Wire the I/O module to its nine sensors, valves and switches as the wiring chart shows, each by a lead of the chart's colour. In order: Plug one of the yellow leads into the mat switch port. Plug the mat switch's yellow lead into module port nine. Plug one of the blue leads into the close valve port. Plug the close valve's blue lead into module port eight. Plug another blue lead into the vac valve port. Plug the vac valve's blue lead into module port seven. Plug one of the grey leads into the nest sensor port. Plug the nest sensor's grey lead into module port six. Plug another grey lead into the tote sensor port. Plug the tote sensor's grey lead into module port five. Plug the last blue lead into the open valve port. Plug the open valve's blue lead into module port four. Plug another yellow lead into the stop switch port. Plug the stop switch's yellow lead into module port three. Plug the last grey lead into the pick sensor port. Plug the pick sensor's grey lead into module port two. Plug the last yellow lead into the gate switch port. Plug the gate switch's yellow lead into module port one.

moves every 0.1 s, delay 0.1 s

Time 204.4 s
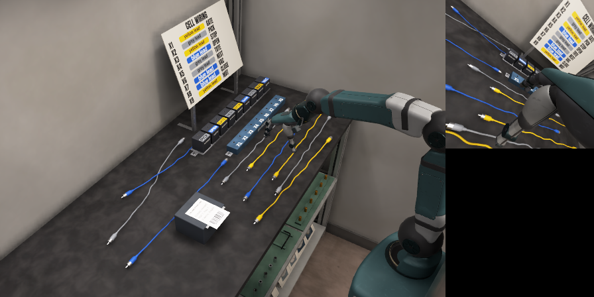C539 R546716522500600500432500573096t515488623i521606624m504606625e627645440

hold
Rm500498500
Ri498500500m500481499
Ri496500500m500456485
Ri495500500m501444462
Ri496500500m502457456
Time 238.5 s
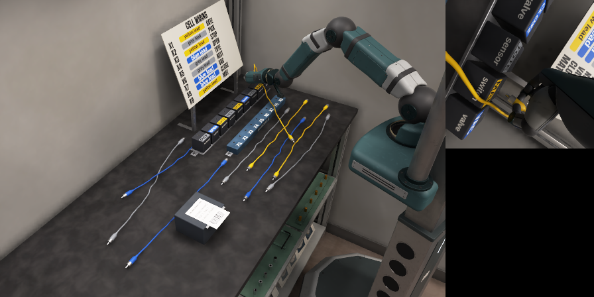C539 R532730661503531595400508500002t519533607i519555609m506546562e593640567

R500511498
R500512499
R500509499500500500500
R500505497
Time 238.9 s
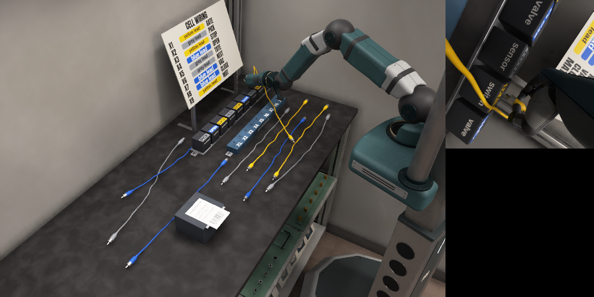C539 R532734661503531595400508500002t519533607i519555609m506546562e593643568

R499503496
Rt499506495i503487492
Rt499508494i503486491
R500501499500500500500t500509493i503484489
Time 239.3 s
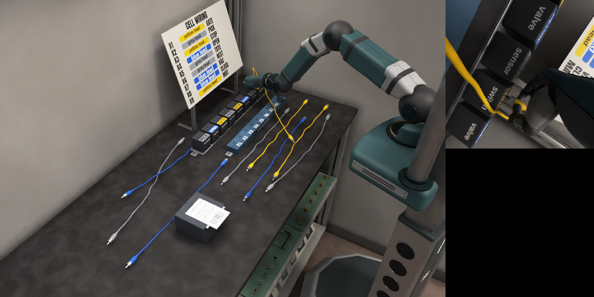C539 R532734660502531595400508500002t518533607i518555609m506546562e592643568

Rt501511492i504483488
Rt501514491i504481486
R502501498
R502502498
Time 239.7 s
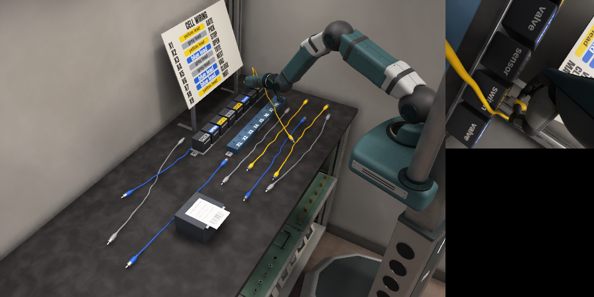C539 R532734660502530595400508500002t518533607i519555609m506546562e592643568

R502506498i504481487
R502510498
R502513499
R501515499
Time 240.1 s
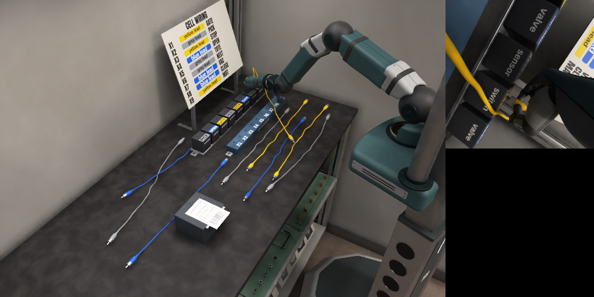C539 R532735659502530595400507500002t517534607i518555609m506546562e592644568

R502514498
R502509499
R501504499
R502500499
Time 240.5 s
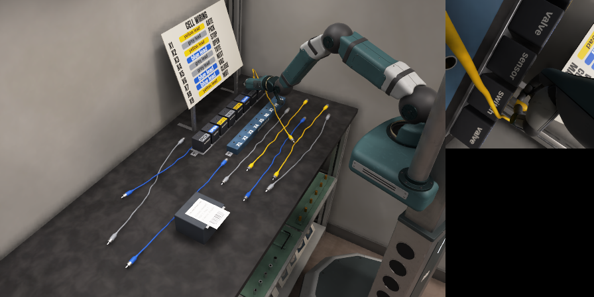C539 R532737659502530595400507500002t516534607i518555609m506546562e592645568

R502499499
hold
hold
Rt501508496i502490494
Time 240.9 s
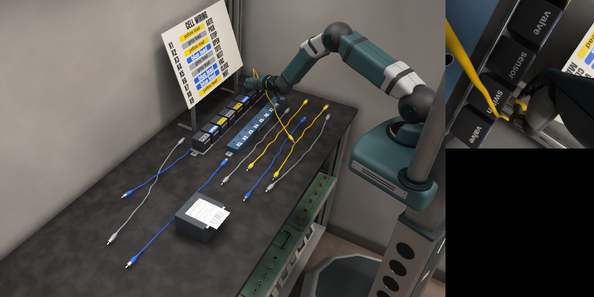C539 R532736659502530595400508500002t518534607i518555610m506546562e592644568

Rt499500500i500499500
Rt500498500i500502500
Rt500495501i500504499
Rt499489499i499512498m500499503
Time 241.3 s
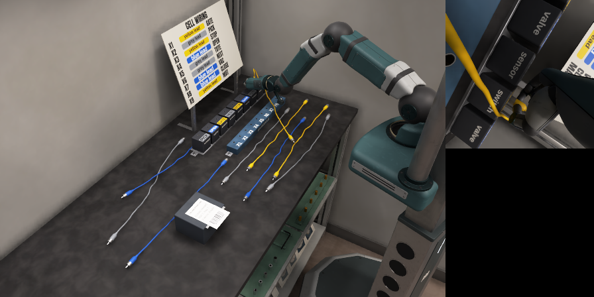C539 R533736659502530595400508500004t517532607i518558610m506546562e592644568

R500500500t499490500i498515497m500498507
Rt500496500i499511499m500498507
Rt500501500i500503500m500499507
R499497493i500498500m500500506
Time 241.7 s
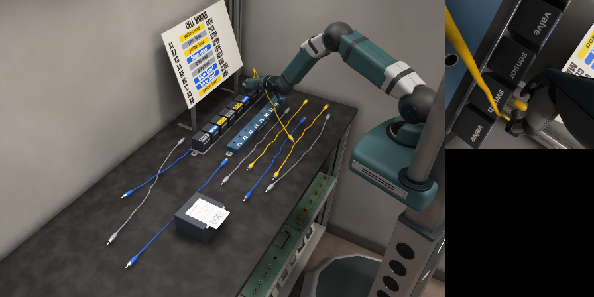C539 R533736659502531595400508500020t517523607i517571608m506544568e592644568

R499491481500498500500
R498481469500497500500
R498471463500496500500
R501462462496498502500
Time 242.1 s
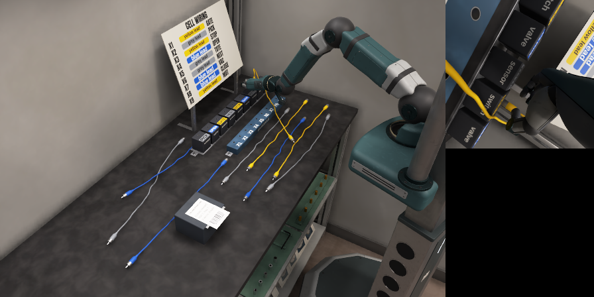C539 R532731650499531595400508497016t517525607i517569608m506544574e592633563

R503457461488500504500
R506459466480504506500
R507468475474508507500
R508478483472512507500
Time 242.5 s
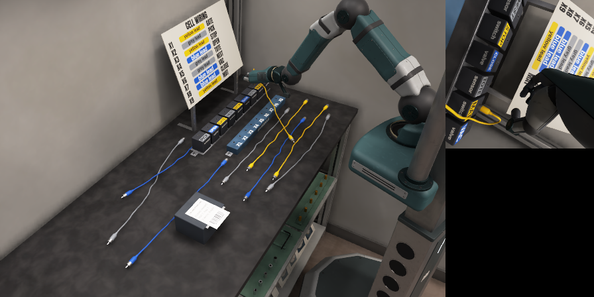C539 R534715634498549587400500498016t517525607i517569608m506544574e599612551

R508484486471514507500
R508488487472516507500
R508491487473517506500
R508495487474518505500
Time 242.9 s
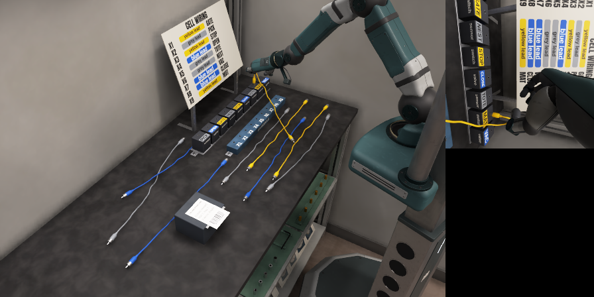C539 R537710626507580559402494521016t517525607i517569608m506544574e604604545

R507499487475519504500
R507501488476520504500
R508502488477521503500
R508502488478522502500
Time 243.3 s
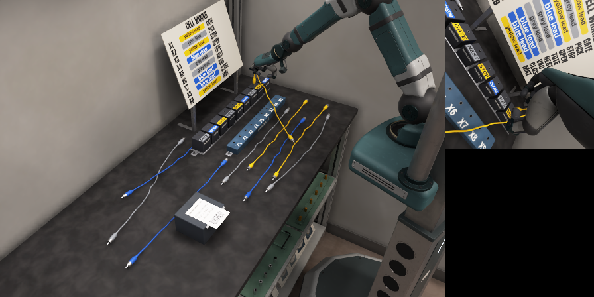C539 R541710620513595528411499545016t517525607i517569608m506544574e606603545

R508503487478523501500
R508504487479524500500
R509504487480524499500
R510504488481525498500
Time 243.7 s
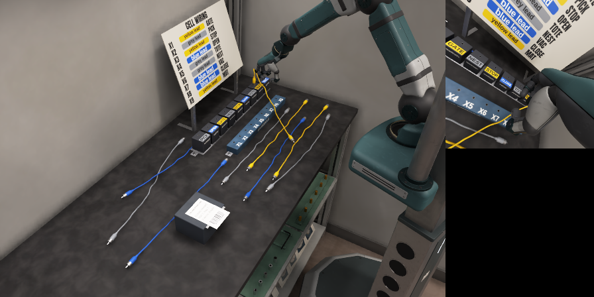C539 R545712612514598487434520573016t517525607i517569608m506544574e606604546

R509504488482526497500
R509505487483526496500
R509505486484526495500
R510504485485527493500
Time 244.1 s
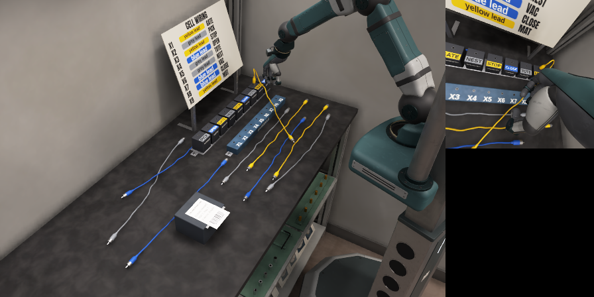C539 R548713606508590457467543584016t517525607i517569608m506544574e605606548

R510504485485527492500
R510505485486527491500
R510505485488527490500
R510505484489526488500
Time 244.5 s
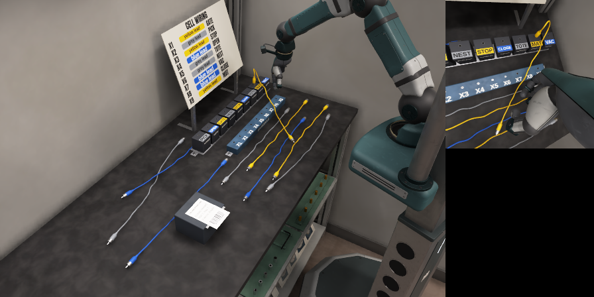C539 R552715598496579439507562578016t517525607i517569608m506544574e603608550

R510505484489526487500
R509504484490526486500
R509504483491526484500
R509505482492525483500
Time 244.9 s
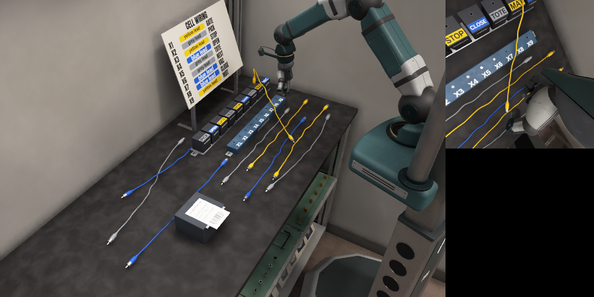C539 R556716591485571431548566558016t517525607i517569608m506544574e601611552

R509506482494524482500
R509510482495524480500
R509516482496523479500
R508523482497520478500
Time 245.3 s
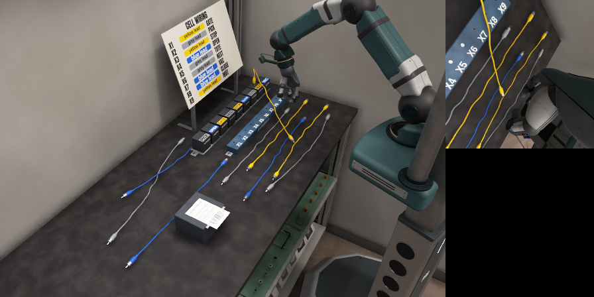C539 R560720583480571432581551529016t517525607i517569608m506544574e597616554

R507529483498518479500
R506533485499516480500
R506534486500514481500
R505533487501512482500
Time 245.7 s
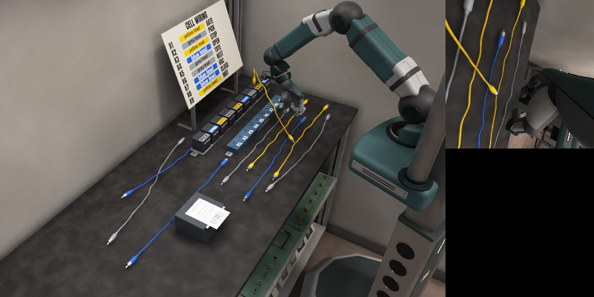C539 R563731577484574435596527507016t517525607i517569608m506544574e592625557

R505533487501511482500
R504526490501508486500
R502512495501504493500
R501502499
